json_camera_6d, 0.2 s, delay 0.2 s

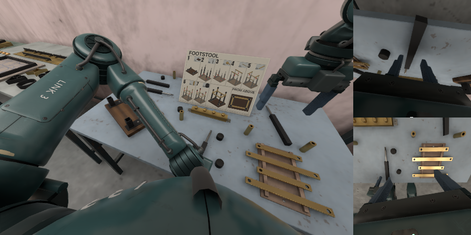R 291 -28 322, 0 70 72, 98 13 -12, 110. L 73 158 455, 25 29 92, -87 -36 34, 46. Base. Head 10 46. Camera 484, 0 -70 -72
{"right": {"position": [0.291, -0.028, 0.322], "rotation": [0.175, -0.708, 0.684, 0.985, 0.126, -0.122], "gripper": 0.110}, "left": {"position": [0.073, 0.158, 0.455], "rotation": [-0.434, 0.886, -0.165, -0.867, -0.361, 0.344], "gripper": 0.046}, "base": [0.000, 0.000, 0.000], "head": [0.175, 0.802]}

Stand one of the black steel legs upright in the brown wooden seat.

{"right": {"position": [0.291, -0.028, 0.323], "rotation": [0.175, -0.708, 0.684, 0.985, 0.126, -0.122], "gripper": 0.110}, "left": {"position": [0.084, 0.170, 0.482], "rotation": [-0.441, 0.883, -0.162, -0.862, -0.367, 0.349], "gripper": 0.046}, "base": [0.000, 0.000, 0.000], "head": [0.175, 0.802]}
